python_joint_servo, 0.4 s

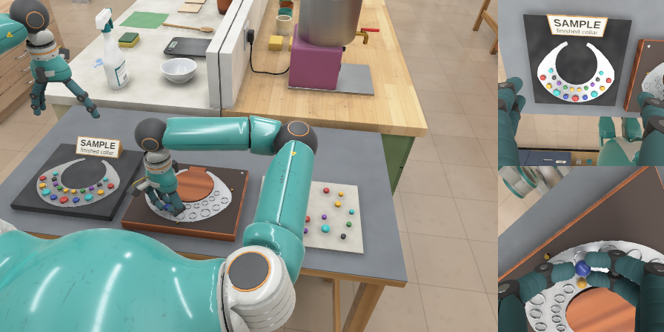R joints 119 38 -71 114 97 -92 45, 375 27 48, 0 0 -100, 55 84 0, 9, tips 0 -14 129, 12 12 130, -12 12 130. L joints 141 84 -88 92 -66 105 -50, 500 304 231, 0 0 -100, 0 -100 0, 126, tips 0 75 145, 12 -74 147, -12 -74 147. Torso joints 372. Base. Camera -206 -265 757, 73 11 -67, 15 -99 0
right.servo_j([2.080, 0.659, -1.245, 1.983, 1.694, -1.603, 0.794])
right.gripper.move(0.009)
right.move_thumb(0.000, -0.014, 0.129)
right.move_index(0.012, 0.012, 0.130)
right.move_middle(-0.012, 0.012, 0.130)
left.servo_j([2.468, 1.462, -1.528, 1.604, -1.145, 1.838, -0.866])
left.gripper.move(0.126)
left.move_thumb(0.000, 0.075, 0.145)
left.move_index(0.012, -0.074, 0.147)
left.move_middle(-0.012, -0.074, 0.147)
torso.move(0.372)
base.move(0.000, 0.000, 0.000)

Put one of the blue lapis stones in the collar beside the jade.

right.servo_j([2.067, 0.657, -1.253, 1.988, 1.678, -1.593, 0.794])
right.gripper.move(0.008)
right.move_thumb(0.000, -0.014, 0.128)
right.move_index(0.012, 0.011, 0.130)
